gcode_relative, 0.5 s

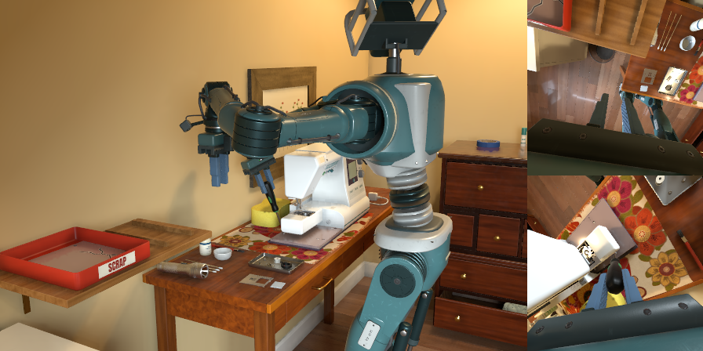R 511 -190 947, -27 -18 -95, 39 88 -28, 25. L 359 328 1095, 1 0 -100, 1 -100 0, 24. Base. Camera -365 1397 1382, 48 -85 -21, -87 -49 -2

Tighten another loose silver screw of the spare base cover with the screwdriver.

T1 G91 G1 X0.1 Y-1.6 Z0.5 A18.5 B1.2 C56.8 S0.3
T2 G91 G1 X0.0 Y0.0 Z0.0 A0.0 B0.0 C0.0 S24.8
